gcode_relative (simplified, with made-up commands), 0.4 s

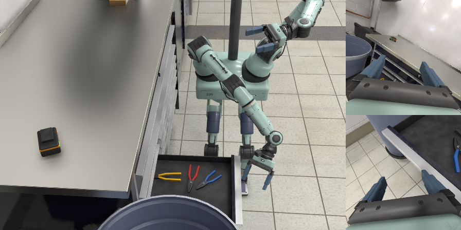R 490 104 57, 60 -37 -71, -52 -86 1, 94. L 248 65 653, 38 -92 -7, -89 -38 26, 94. Camera 1759 -80 1489, -77 -11 -63, -10 99 -4

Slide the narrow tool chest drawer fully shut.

T1 G91 G1 X-0.1 Y-10.4 Z-9.8 A0.2 B0.4 C0.0 S94.0
